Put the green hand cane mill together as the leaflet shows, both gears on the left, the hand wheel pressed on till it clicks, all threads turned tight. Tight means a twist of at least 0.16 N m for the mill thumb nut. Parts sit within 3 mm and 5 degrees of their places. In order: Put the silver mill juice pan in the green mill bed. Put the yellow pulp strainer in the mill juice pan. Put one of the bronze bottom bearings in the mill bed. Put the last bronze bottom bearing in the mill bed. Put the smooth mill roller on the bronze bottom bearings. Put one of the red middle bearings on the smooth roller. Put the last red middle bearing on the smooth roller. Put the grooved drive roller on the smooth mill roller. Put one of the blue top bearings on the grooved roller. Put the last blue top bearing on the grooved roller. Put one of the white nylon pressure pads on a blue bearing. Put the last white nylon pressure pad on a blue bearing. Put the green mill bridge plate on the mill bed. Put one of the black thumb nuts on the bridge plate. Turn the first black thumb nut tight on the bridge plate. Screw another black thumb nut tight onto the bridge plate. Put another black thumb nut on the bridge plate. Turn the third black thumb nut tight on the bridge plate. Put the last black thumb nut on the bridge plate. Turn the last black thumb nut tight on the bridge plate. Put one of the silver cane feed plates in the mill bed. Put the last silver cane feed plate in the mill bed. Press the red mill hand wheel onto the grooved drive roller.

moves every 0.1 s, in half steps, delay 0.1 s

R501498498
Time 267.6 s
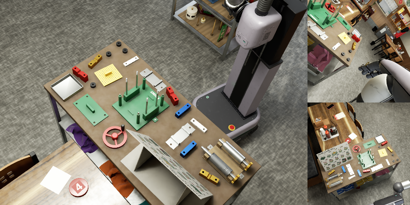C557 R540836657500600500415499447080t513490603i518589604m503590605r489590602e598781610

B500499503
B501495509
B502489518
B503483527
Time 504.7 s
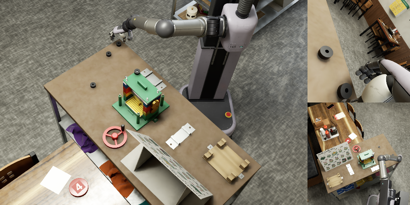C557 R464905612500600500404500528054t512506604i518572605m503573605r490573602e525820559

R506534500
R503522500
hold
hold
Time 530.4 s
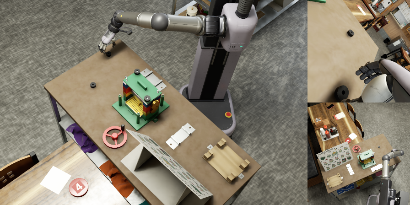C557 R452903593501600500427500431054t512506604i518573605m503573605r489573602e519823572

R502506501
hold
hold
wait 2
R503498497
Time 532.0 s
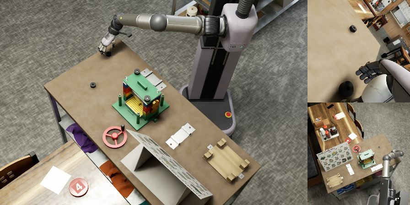C557 R452907593500600499427499431054t512506604i518573605m503573605r489573602e518825573

R503528500
R503516500
hold
hold
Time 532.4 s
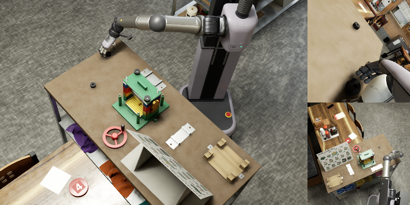C557 R452910593500600500427500431054t512506604i518573605m503573605r489573602e517826574

hold
Rt500509501i500495500m501494501
Rt500522500i500486500m500488501
Rt500520500i501488501m500489502
Ri500488501m500488501
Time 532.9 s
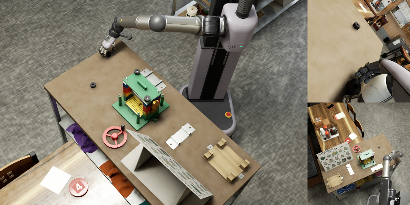C557 R452910593500600499427499431028t512522605i518562606m503563606r489573602e517826574

Ri500489499m500488499
Rt501507499i499486498m500486497
Rt501511498i499484496m501485496
Rt501518496i499484496m501484495
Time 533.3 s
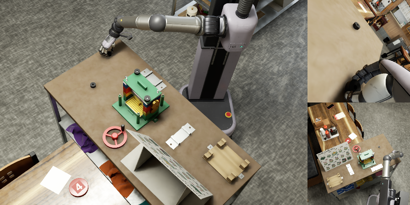C557 R452910593500600499427499431022t513520606i518554606m503555607r489573602e517826574

Rt501525493i499483494m501484493
Rt501528492i499482493m501483491
Rt500532491i499483493m501483491
hold
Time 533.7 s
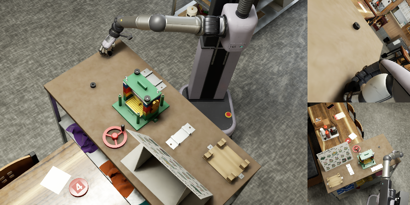C557 R452910593500600500427499431021t512518606i517551606m503552605r489573602e517826574

hold
R507474495500496500500
R516448490500490500500
R545430475500478500500
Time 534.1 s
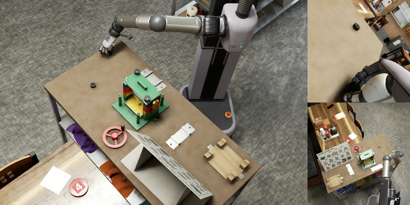C557 R454905592500600500430500429021t512518607i517551605m502552605r489573602e518824572

R573432460500468500500e535438462
R591438446500460500500
R597442441500456500500
R598446437498454499500
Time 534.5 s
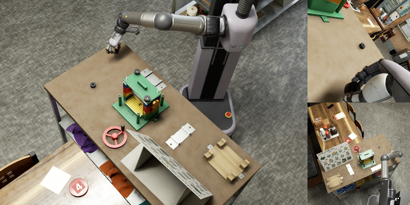C557 R467895584499600500446499416021t512518607i517551605m502552605r489573602e525813564

R598448434500454497500
R598448431500454497500
R595448428501456498500
R592450423500456500500e572452459
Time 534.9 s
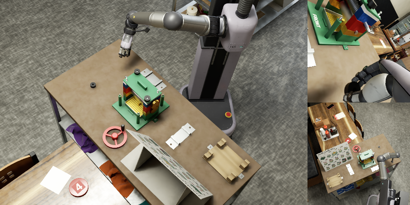C557 R484886573500600500470500404021t512518607i517551605m502552605r489573602e536804555

R589450420498454499500
R584448417500454497500
R579448413500454497500
R573448408501454498500
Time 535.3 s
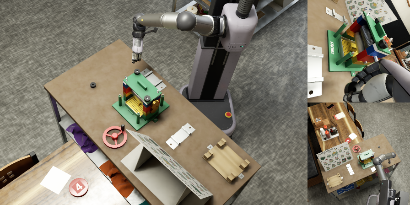C557 R498877558500600500497500400021t512518607i517551605m502552605r489573602e551797548

R569450404500456500500
R561450400500456500500
R556450398498456499500
R548450394498456499500
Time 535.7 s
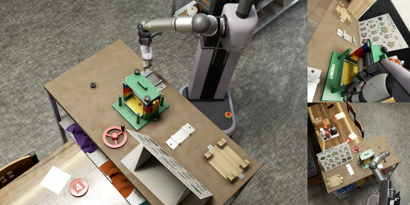C557 R509869541500600500524500403021t512518607i517551605m502552605r489573602e565794543

R544452393500454497500
R536452389500456500500
R531454387500456500500
R526458386500456500500
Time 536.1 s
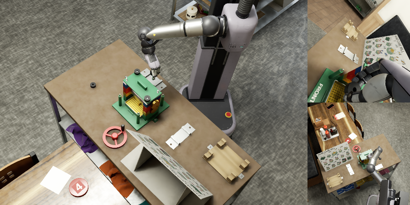C557 R516859518500600501553501415021t512518607i517551605m502552605r489573602e572795540

R522466388498456499500
R516488404498464499500
R511508428498472499500
R508512460
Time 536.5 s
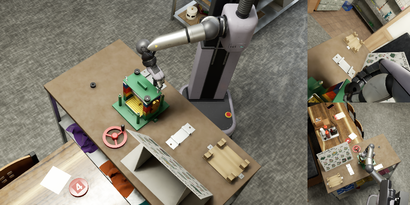C557 R519857503501600501569500428021t512518607i517551605m502552605r489573602e570799537

hold
R503500497
R502498501499500502500
hold
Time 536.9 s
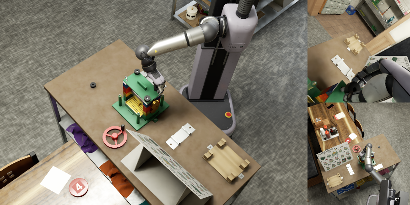C557 R519858501500600500571500429021t512518607i517551605m502552605r489573602e569800537

R504498501
R510500501503500500500
R514500499507500501500
R513500500
hold
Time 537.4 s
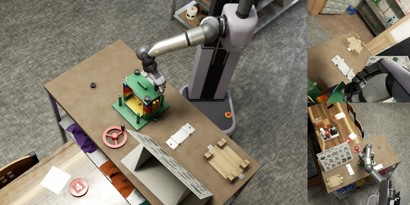C557 R521859501500600503571502430021t512518607i517551605m502552605r489573602e571800536

hold
R502498501
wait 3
R503498503
hold
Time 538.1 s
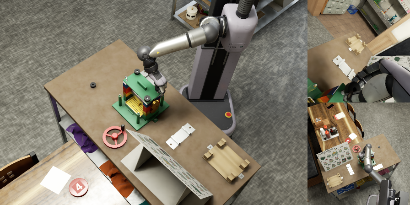C557 R521859501500600503571502430021t512518607i517551605m502552605r489573602e571800536

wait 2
R503502503
R502508501498500499500
R502514501
R502518501
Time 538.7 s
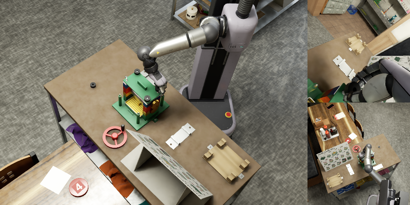C557 R521860501500600503571502430021t512518607i517551605m502552605r489573602e570800536

hold
hold
hold
hold
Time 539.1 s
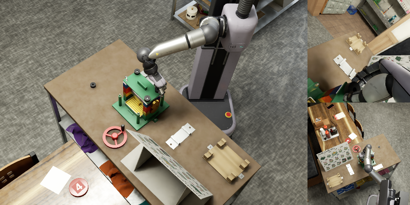C557 R521862501501600503571502429021t512518607i517551605m502552605r489573602e570801535

R503506500
R503512500
R503512500
hold
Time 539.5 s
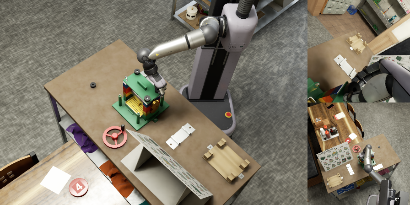C557 R521863501500600503571502429021t512517607i517551605m502552605r489573602e570801535

hold
R504508501497500500500t501508498i501500500m501499500
R512510502494500500500t500503500
R533510510t500499500i500501500m500501500r500501500
R554506523t500499500i499502500m499501500r500503500
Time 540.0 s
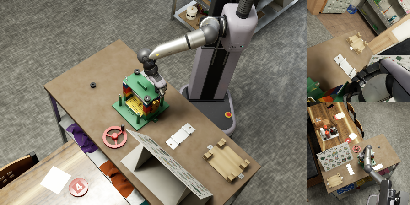C557 R522864501500600501571501429024t512515607i517551605m502553606r489573602e572801535

R552500544t501499500i499504500m499503500r500504500
R528496560t500496499i500506500m500506500r500506500
R481498550t501495498i500510500m501510500r500510500
R446498520t500499498i501508500m501507500r500506500
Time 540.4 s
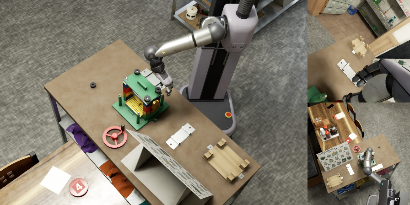C557 R529865509500600500571500429031t512513606i517556605m502557606r489578602e577797537

R423500474t501502499m501504500r500501500
R418500438500500500500t500503500r500496500
R442500420t500503500m501500500r500494500
R462502418m498490498r500493500
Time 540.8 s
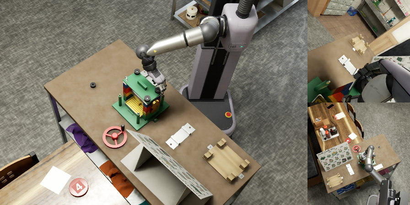C557 R518864504501600500572500430042t513514605i519567606m504571607r489580602e565803535

R504504446i498493499m500494498r500493500
R551498483i500497500m500499500r500493500
R586494529i500499500r500493500
R593494563r500493500
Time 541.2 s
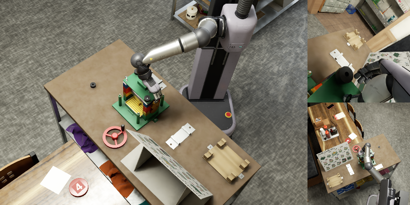C557 R520865497500600500571500429037t508513605i518562605m504562605r489571602e569803534

R566498583t505503500r500493500e561458523
R539496581t511512500r500495500
R490496555t504506500
R448500521t500502500
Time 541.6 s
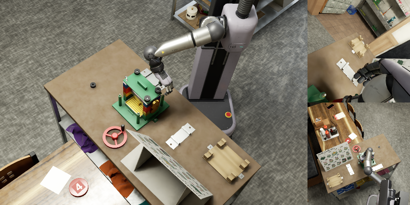C557 R529865508500600500571500429034t513516605i517562605m504563606r490564602e577797538

R421502475t499500500
R417500440t499499500
R435500419r499493499
R460502421m499492498r499491499
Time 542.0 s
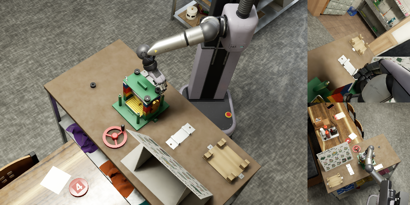C557 R518864504501600500572500430039t513516605i519566606m505569607r490566603e564803536

R504504449m499495499r500498500
R552498482m500499500
R586494529
R590494564m500501500
